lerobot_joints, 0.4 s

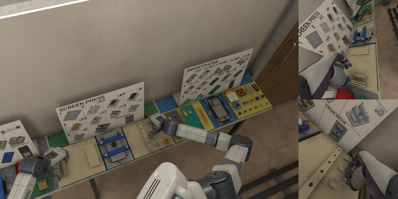R joints 33 51 -61 103 21 -53 56, 538 -237 5, 4 0 -100, 100 8 4, 9, tips 18 30 107, 18 64 108, 7 43 74, -10 40 66, -21 39 60. L joints 26 63 -37 110 80 -57 -25, 479 265 119, 0 0 -100, -57 82 0, 26, tips 15 -26 124, 24 -68 125, 7 -67 125, -10 -41 66, -21 -39 59. Torso joints 814. Base. Camera -12 158 1404, 44 -27 -86, -40 -91 8
{"right_j1.pos": 32.8, "right_j2.pos": 50.8, "right_j3.pos": -61.4, "right_j4.pos": 103.0, "right_j5.pos": 21.3, "right_j6.pos": -52.7, "right_j7.pos": 55.5, "right_grip.pos": 10, "right_thumb_x.pos": 17.8, "right_thumb_y.pos": 29.6, "right_thumb_z.pos": 106.9, "right_index_x.pos": 17.6, "right_index_y.pos": 64.5, "right_index_z.pos": 108.2, "right_middle_x.pos": 6.7, "right_middle_y.pos": 43.4, "right_middle_z.pos": 73.9, "right_ring_x.pos": -9.7, "right_ring_y.pos": 40.2, "right_ring_z.pos": 65.8, "right_little_x.pos": -21.0, "right_little_y.pos": 39.1, "right_little_z.pos": 59.7, "left_j1.pos": 26.3, "left_j2.pos": 63.5, "left_j3.pos": -36.8, "left_j4.pos": 110.2, "left_j5.pos": 80.1, "left_j6.pos": -57.0, "left_j7.pos": -25.1, "left_grip.pos": 27, "left_thumb_x.pos": 14.6, "left_thumb_y.pos": -26.2, "left_thumb_z.pos": 124.4, "left_index_x.pos": 23.8, "left_index_y.pos": -67.6, "left_index_z.pos": 125.3, "left_middle_x.pos": 6.7, "left_middle_y.pos": -67.4, "left_middle_z.pos": 124.8, "left_ring_x.pos": -10.3, "left_ring_y.pos": -40.7, "left_ring_z.pos": 65.6, "left_little_x.pos": -21.2, "left_little_y.pos": -39.4, "left_little_z.pos": 59.3, "t1.pos": 813.9, "forward.pos": 0.0, "left.pos": 0.0, "turn_left.pos": 0.0}

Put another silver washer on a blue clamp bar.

{"right_j1.pos": 32.4, "right_j2.pos": 50.2, "right_j3.pos": -61.5, "right_j4.pos": 101.7, "right_j5.pos": 20.8, "right_j6.pos": -51.8, "right_j7.pos": 55.5, "right_grip.pos": 9, "right_thumb_x.pos": 17.9, "right_thumb_y.pos": 29.6, "right_thumb_z.pos": 106.9, "right_index_x.pos": 17.6, "right_index_y.pos": 64.5, "right_index_z.pos": 108.2, "right_middle_x.pos": 6.7, "right_middle_y.pos": 43.6, "right_middle_z.pos": 73.2, "right_ring_x.pos": -9.7, "right_ring_y.pos": 40.4, "right_ring_z.pos": 65.8, "right_little_x.pos": -21.0, "right_little_y.pos": 39.3, "right_little_z.pos": 60.0, "left_j1.pos": 26.5, "left_j2.pos": 63.3, "left_j3.pos": -36.9, "left_j4.pos": 110.0, "left_j5.pos": 80.1, "left_j6.pos": -57.2, "left_j7.pos": -25.1, "left_grip.pos": 27, "left_thumb_x.pos": 14.7, "left_thumb_y.pos": -26.3, "left_thumb_z.pos": 124.4, "left_index_x.pos": 23.7, "left_index_y.pos": -67.6, "left_index_z.pos": 125.3, "left_middle_x.pos": 6.8, "left_middle_y.pos": -67.1, "left_middle_z.pos": 124.8, "left_ring_x.pos": -10.3, "left_ring_y.pos": -40.6, "left_ring_z.pos": 65.4, "left_little_x.pos": -20.9, "left_little_y.pos": -39.5, "left_little_z.pos": 59.4, "t1.pos": 813.8, "forward.pos": 0.0, "left.pos": -0.1, "turn_left.pos": 0.0}
